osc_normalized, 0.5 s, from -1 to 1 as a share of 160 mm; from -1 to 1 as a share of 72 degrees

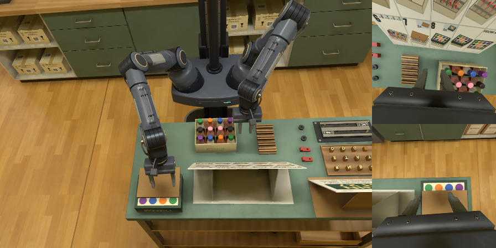R 678 -216 171, 37 1 -93, 7 -100 1, 70. L 444 119 173, 15 -2 -99, 1 -100 2, 33. Base. Camera 1120 -7 1255, -55 -10 -83, -2 99 -10

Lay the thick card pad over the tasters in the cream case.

[0.383, -0.214, -0.321, 0.012, -0.060, -0.044, -0.27, 0.001, -0.003, 0.000, 0.000, 0.000, 0.000, 0.41, 0.000, 0.000, 0.000]
